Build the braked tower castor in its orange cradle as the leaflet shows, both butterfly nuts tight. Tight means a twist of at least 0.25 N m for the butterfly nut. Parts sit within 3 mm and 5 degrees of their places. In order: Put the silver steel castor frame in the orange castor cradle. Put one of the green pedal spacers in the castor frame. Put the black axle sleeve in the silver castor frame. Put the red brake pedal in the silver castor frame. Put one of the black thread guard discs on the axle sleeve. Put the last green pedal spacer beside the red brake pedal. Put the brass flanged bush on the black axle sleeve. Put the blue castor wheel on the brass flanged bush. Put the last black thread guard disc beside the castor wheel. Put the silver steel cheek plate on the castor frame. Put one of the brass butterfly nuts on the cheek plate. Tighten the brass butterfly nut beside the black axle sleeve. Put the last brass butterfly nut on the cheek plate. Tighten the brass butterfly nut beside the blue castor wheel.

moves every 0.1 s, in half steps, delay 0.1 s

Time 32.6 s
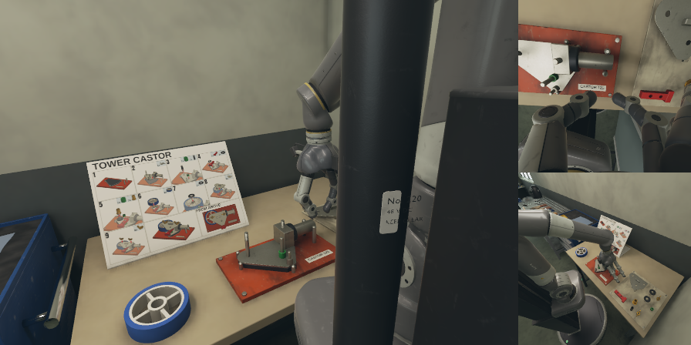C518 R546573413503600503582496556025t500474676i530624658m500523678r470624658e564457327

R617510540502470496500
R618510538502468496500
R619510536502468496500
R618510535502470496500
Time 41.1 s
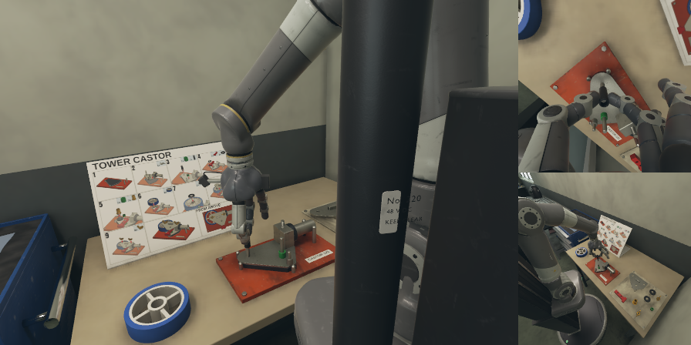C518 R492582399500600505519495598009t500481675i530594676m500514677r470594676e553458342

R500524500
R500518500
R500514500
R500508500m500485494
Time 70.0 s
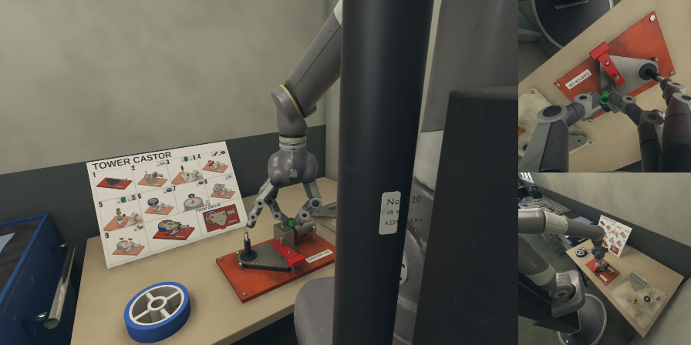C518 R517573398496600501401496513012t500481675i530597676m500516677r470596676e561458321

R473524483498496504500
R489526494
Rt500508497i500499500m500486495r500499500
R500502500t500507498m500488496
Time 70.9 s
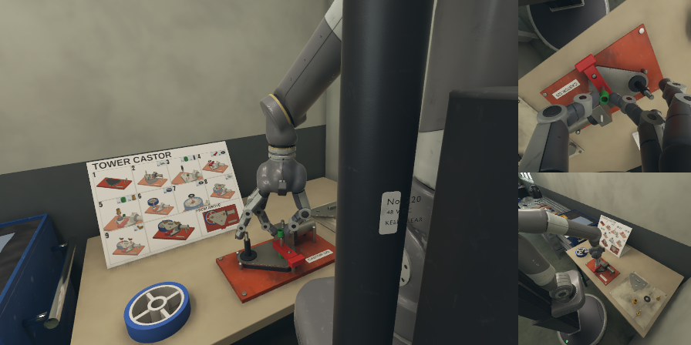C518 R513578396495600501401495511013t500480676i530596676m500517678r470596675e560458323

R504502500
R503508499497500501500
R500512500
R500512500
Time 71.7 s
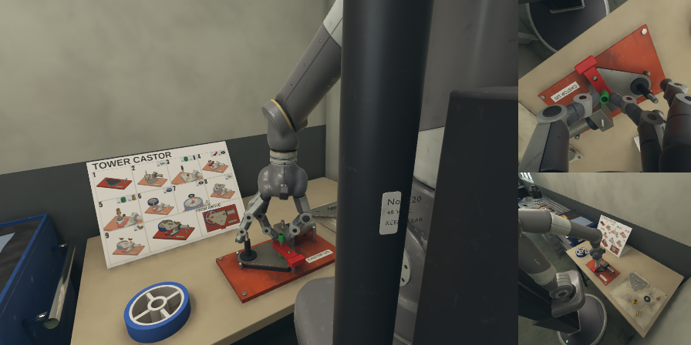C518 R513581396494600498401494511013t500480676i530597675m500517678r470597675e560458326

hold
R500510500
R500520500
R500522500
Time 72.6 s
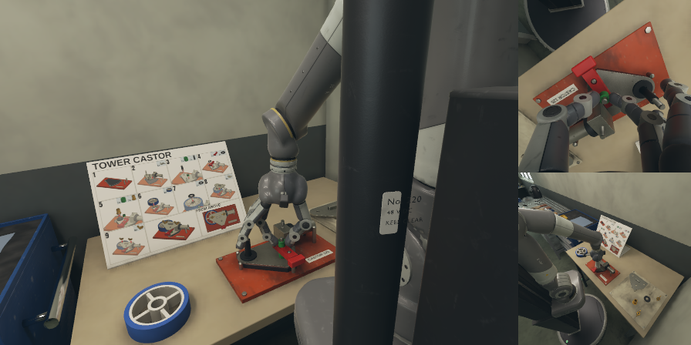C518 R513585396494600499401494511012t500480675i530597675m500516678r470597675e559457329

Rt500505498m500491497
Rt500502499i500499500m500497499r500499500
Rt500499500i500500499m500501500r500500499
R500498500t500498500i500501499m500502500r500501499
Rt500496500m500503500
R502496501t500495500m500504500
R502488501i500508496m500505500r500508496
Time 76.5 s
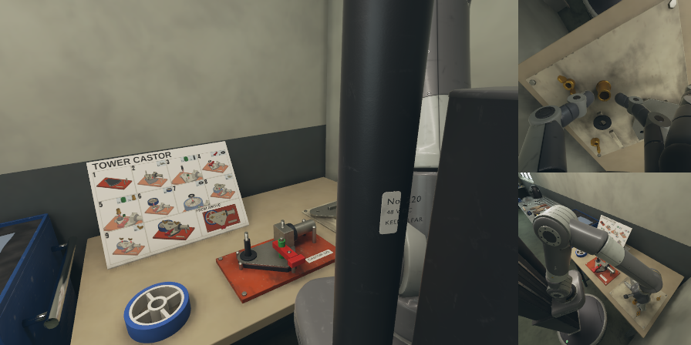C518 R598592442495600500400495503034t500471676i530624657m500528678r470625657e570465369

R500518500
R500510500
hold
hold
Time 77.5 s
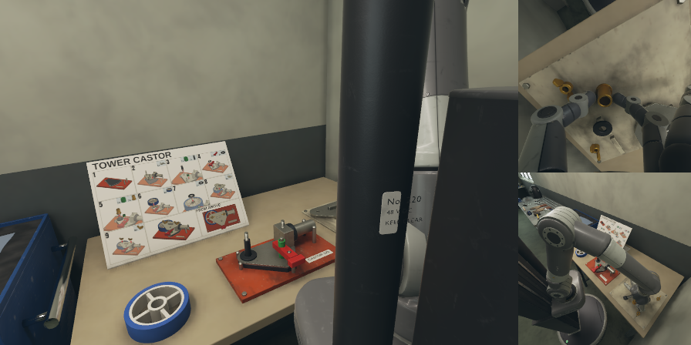C518 R598595442495600500400495503025t500474676i530624657m500523678r470625657e571465370

Rt500504500
Rt500499500m500499499
Rt500504499i500499501m500491497r500497502
Rt500509496i500495504m500483493r500493506
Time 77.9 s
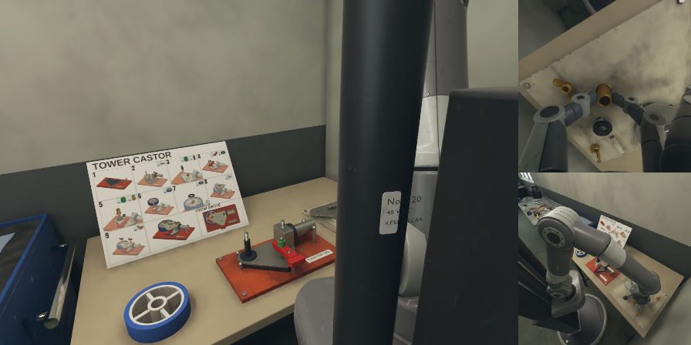C518 R598595442495600500400495503020t500476676i530624657m500520678r470624658e571465370

Rt500514495i500491508m500479492r500493506
R500490500r500492506
R498472499t500514495i500492506r500492506
R496448498i500492506r500492506
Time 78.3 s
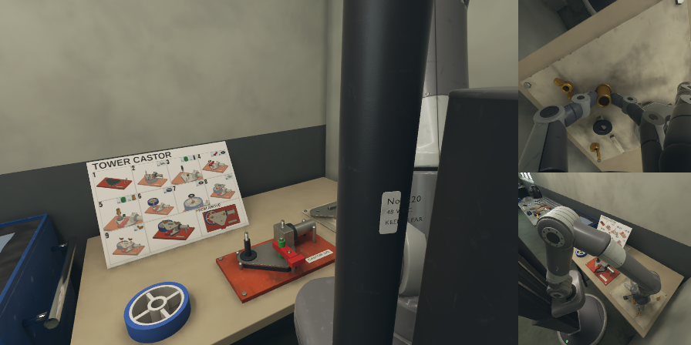C518 R598592442495600500400495503017t500477675i530615665m500518677r470615665e570464369

R493426496500498500500i500492506r500492505
R467424489500496500500i500492505m500480492r500492505
R427438478500492500500i500496502r500492505
R398458469498490499500r500492505
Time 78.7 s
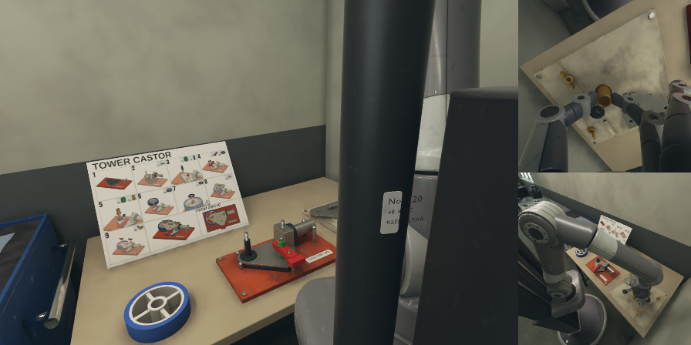C518 R590577440495600501400495499017t500478675i530606671m500518677r470605671e567460357

R385476464497490501500i500497502r500492504
R382486462497490501500i500494503r500495502
R380490461499490502500
R380490461499490502500i500497501r500496501
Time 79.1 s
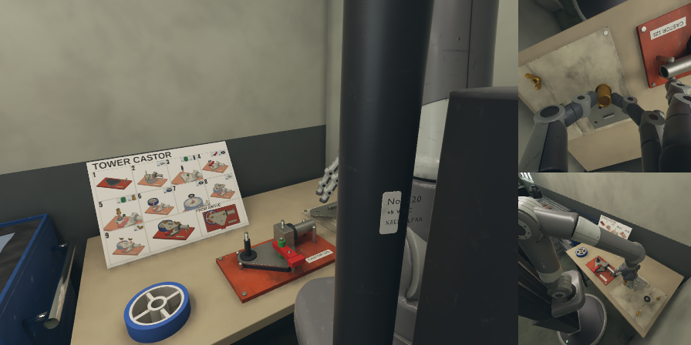C518 R564573432496600500400496492017t500478675i530601674m500518677r470598675e562458344

R382488462499490502500i500496502
R383488460499488502500
R382488458499488502500i500495502
R383488456499490502500
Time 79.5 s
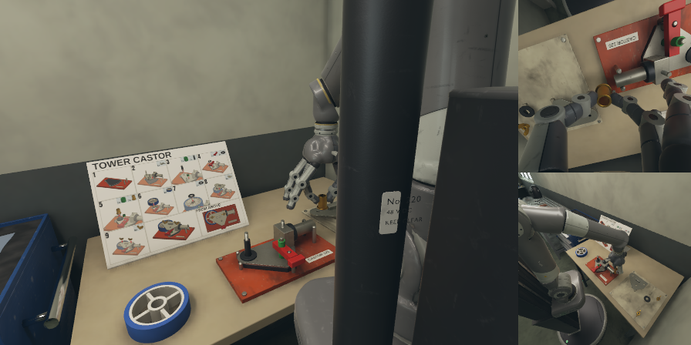C518 R538570423496600500402496483017t500478675i530597676m500518677r470594676e560457336

R385490452499490502500
R387490447499488502500
R389488444499490502500
R396488445499490502500
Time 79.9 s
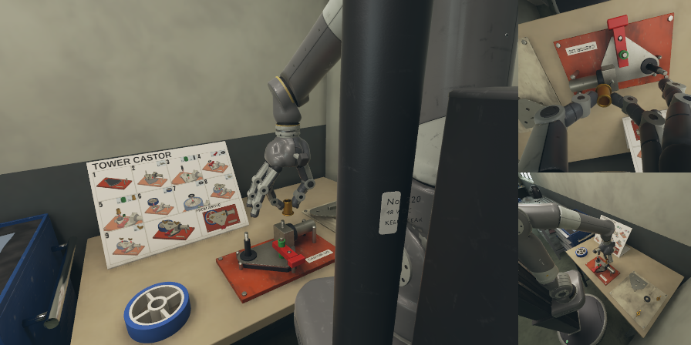C518 R513568411496600500403496476017t500478675i530595676m500518677r470594676e559457333

R406490446499490502500
R419494453499492502500
R433500461499494502500
R454510472498494504500
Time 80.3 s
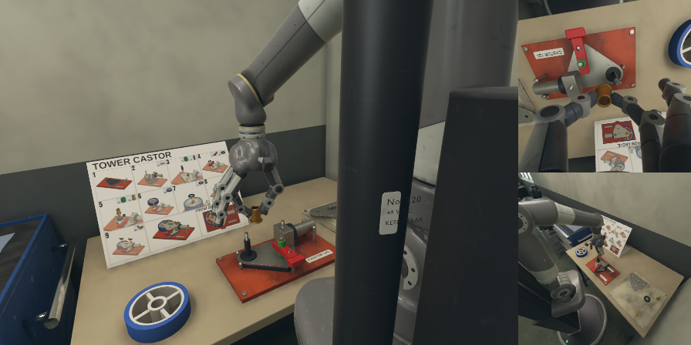C518 R494567400497600499405497470017t500478675i530595676m500518677r470594676e557457334

R475522487
R493524496
hold
R500502500500500500500
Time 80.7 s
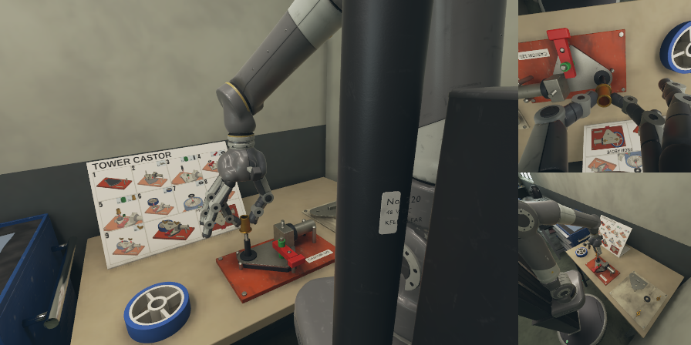C518 R491571399496600499405495468017t500478675i530595676m500518677r470594676e556457337

hold
hold
R502504501499500502500
R504508500497500501500
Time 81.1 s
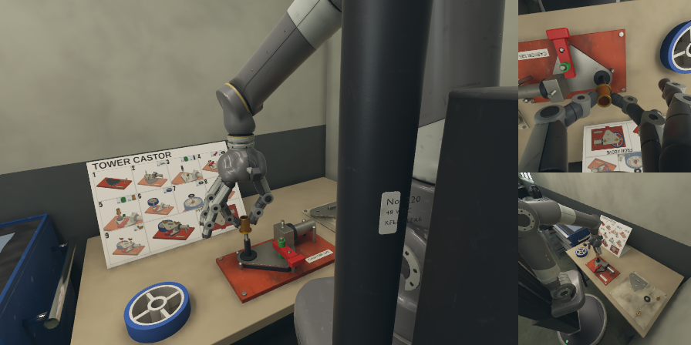C518 R491571399495600498405495468017t500478675i530595676m500518677r470594676e556457337

R502514501
R500518500
R500520500
R500520500
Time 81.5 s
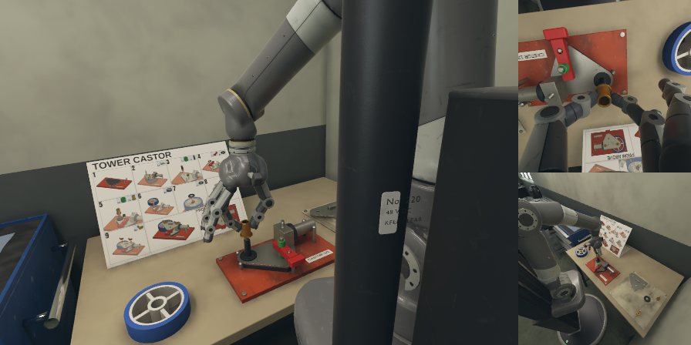C518 R491575398496600497405495468017t500478675i530595676m500518677r470594676e555458339

R500518500
R501512498
R500510500
R500508500
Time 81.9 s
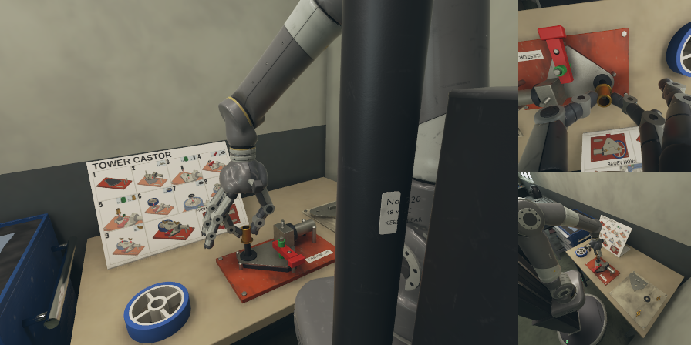C518 R491578399495600498405495468017t500478675i530595676m500518677r470594676e554458341

R500504500
hold
R502500501
hold
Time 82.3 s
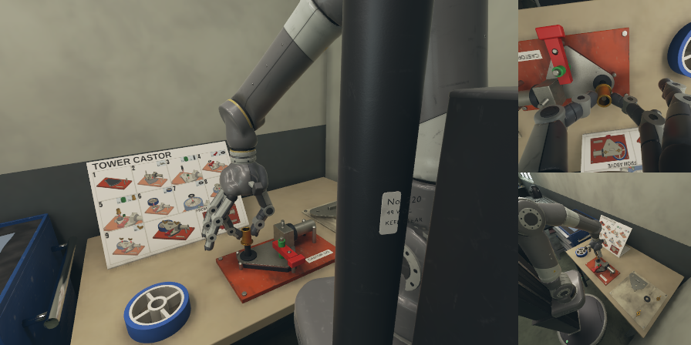C518 R491579399495600498405495468017t500478675i530595676m500518677r470594676e554458341

hold
hold
R500514500
R500530500
R500536500
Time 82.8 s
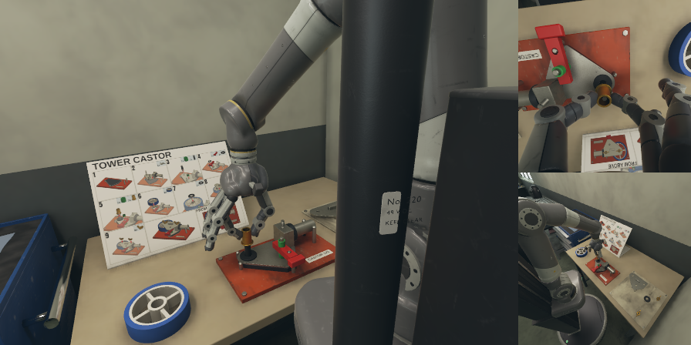C518 R491581399496600498405495468017t500478675i530595676m500518677r470594676e553458344

R500532500
R501524498
R500516500
R500508500
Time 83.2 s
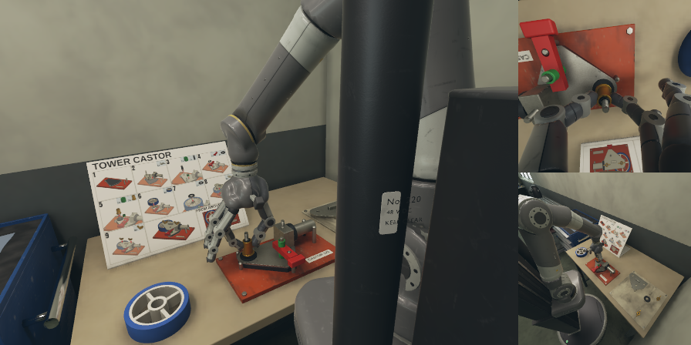C518 R491588399496600497405495468017t500478675i530595676m500518677r470594676e552459347

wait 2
Rt500510497m500485495
R500500500t500503499m500495499
Rt500499500m500501500
R500498500t500498500m500502500
R500496500t500497500m500503500
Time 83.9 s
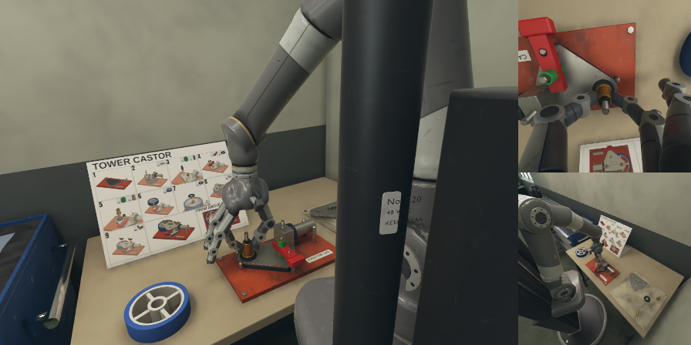C518 R491588399495600498405495468020t500476675i530595676m500519678r470594676e552459347

R500490500t500500499m500499500
R501470498t500495500i500505497m500505500r500506498
R499448497t500487500i500516491m500514500r500518491
R486432488500498500500t500478501i500520488m500523500r500518490
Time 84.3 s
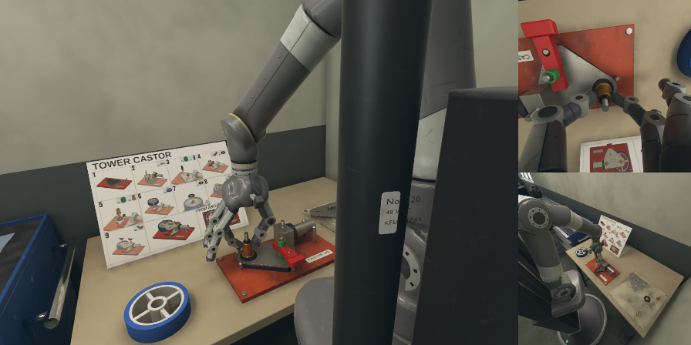C518 R491583398495600498405495468025t500474675i530597675m500522678r470597675e554458343

R471432475500494500500t500473501i500518489m500527500r500516490
R444460453501492498500t500470500i500512492m500528500r500515489
R422498434499492497500t500470500i500509493m500528500r500512491
R410520428499492497500t500470500i500508494m500529500
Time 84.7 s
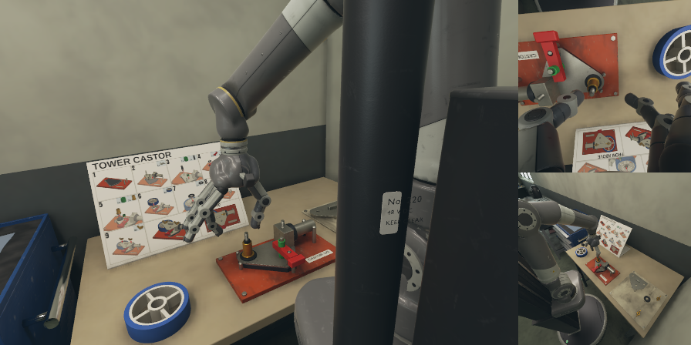C518 R482572391496600498407495464085t500445676i530618662m500553679r470619662e553458339

R410524428501492498500t500480500m500521500r500504497
R413524425501492498500t500487499m500512499
R415522426500490500500t500493499
R422522434502492501500
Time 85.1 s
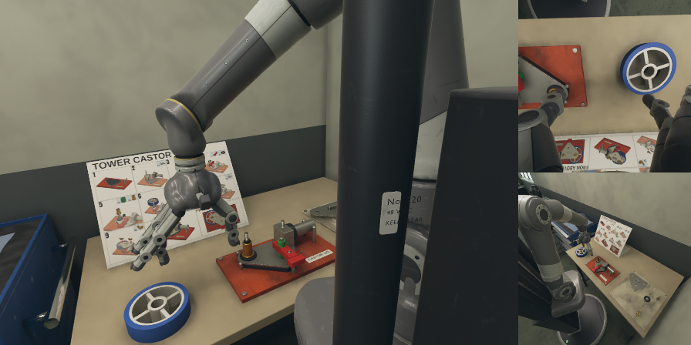C518 R463578375499600499409498458133t500421676i530625657m500578678r470624658e544460349

R432520442502492501500m500501500
R445520451t500499500r500502498
R458524465499496502500
R475528479499496502500
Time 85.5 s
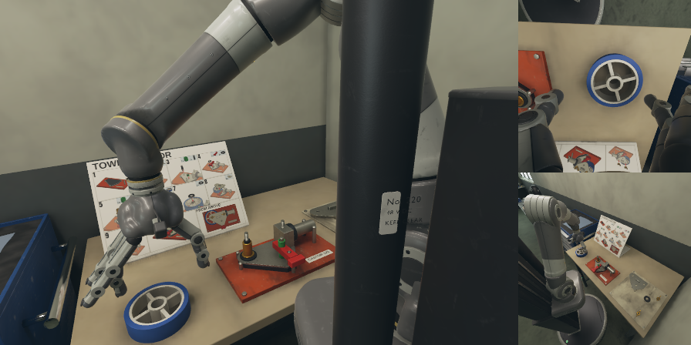C518 R449582363499600499411499454137t500418676i530625657m500579678r470623658e533464354

R490528492
R499518497
hold
hold
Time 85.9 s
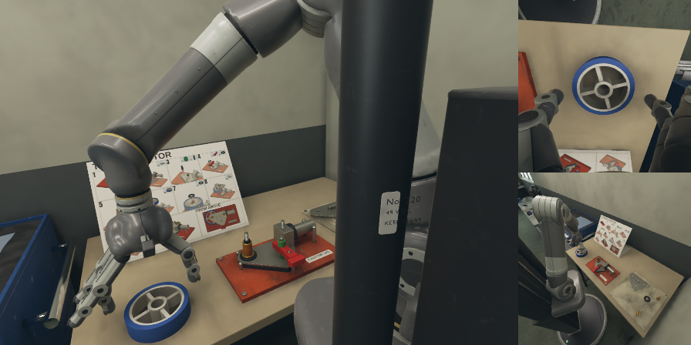C518 R446587361499600499412499453137t500418676i530625657m500579678r470623659e531465356

hold
R501518503
R502538501
R500542500
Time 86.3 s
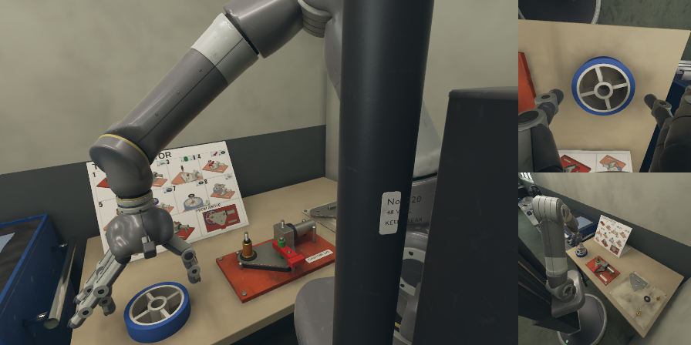C518 R447590361499600499412498453137t500418676i530625657m500579678r470623659e529466357

R500536500
R502528501
R502520501
R500510500
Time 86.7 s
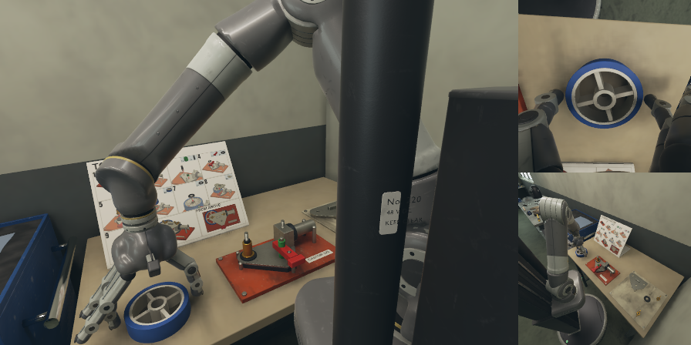C518 R446597361499600499412498453137t500418676i530625657m500579678r470623659e526468360

hold
hold
Rt500505500m500496500r500502498
Rt500513500m500488500
Rt500512500
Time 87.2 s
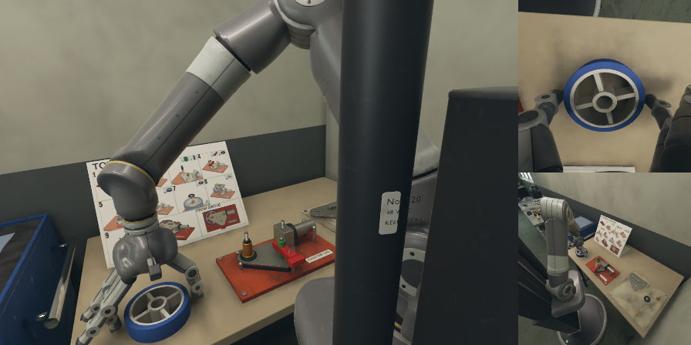C518 R446598361499600499412498453133t500421676i530625657m500577678r470623659e525468360

Rm500496500
Rt500499501m500495501
Rt500507503i500497503m500479502r500499500
Rt500517503i500493506m500463500r500496504
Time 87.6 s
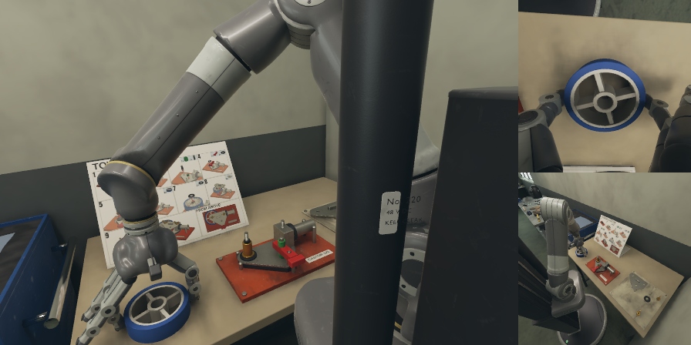C518 R446598361499600499412498453121t500426676i530625657m500571678r470622659e525468360

Rt500523502i500491508m500461498r500493506
Rt500526501i500492507m500460497r500493505
R502502501500500500500t500527501i500492506r500493505
Ri500492505r500493505
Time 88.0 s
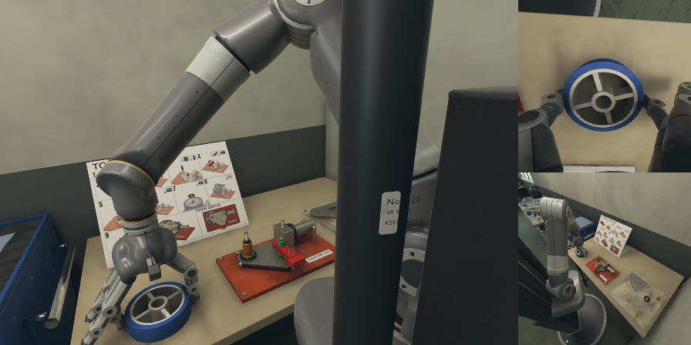C518 R446598361499600499412499453117t500427677i530615665m500567679r470613666e525468360

Ri500494504m500460497r500493505
Ri500493504r500494504
R500498500t500525501i500492505r500497502
R500482500t500524501m500460497r500500499
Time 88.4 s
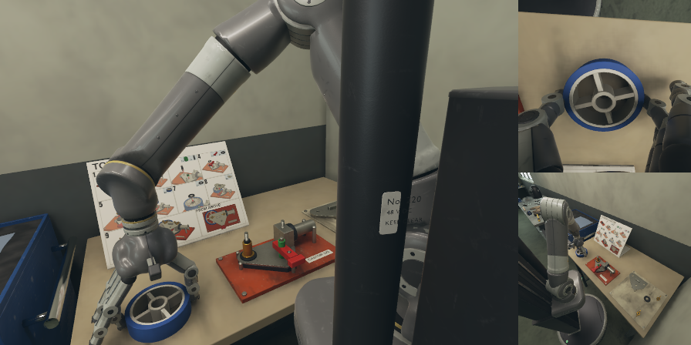C518 R447598361499600499412499453116t500428677i530607671m500567679r470606672e525468360

R502460501i500494503m500461497r500500499
R510434508500494500500r500499501
R521418516500488500500t500524501r500494503
R549424540500482500500t500523501i500497501m500462498r500494503
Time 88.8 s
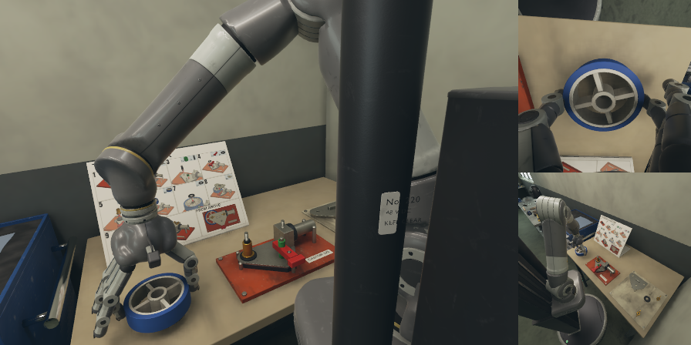C518 R448588362499600499413499450116t500427677i530599674m500567679r470606671e533464355

R574438564500478500500t500525501i500496501m500460497r500499500
R588448576500478500500r500498501
R592452578501476498500i500497501r500496502
R592456578501476498500
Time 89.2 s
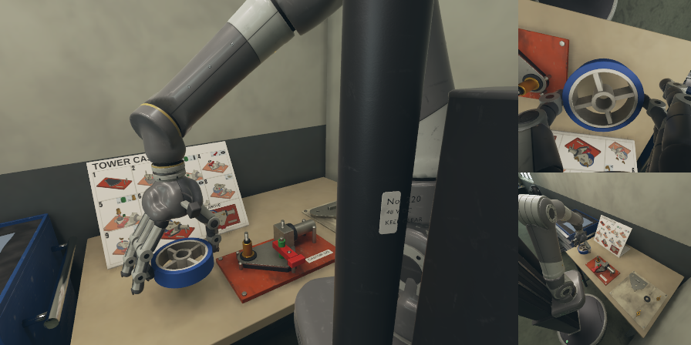C518 R464575376498600499423498436116t500427677i530595676m500567679r470601674e549459344

R592456578499478497500
R586458572499480497500
R577468563501480498500
R562494550501484498500
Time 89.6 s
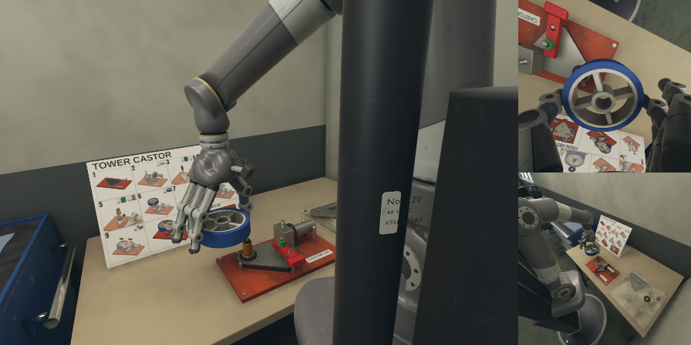C518 R483566392498600498435497424116t500427677i530594676m500567679r470597676e556457335

R543520538501488498500
R522534521
R506534506
R500520500501500498500
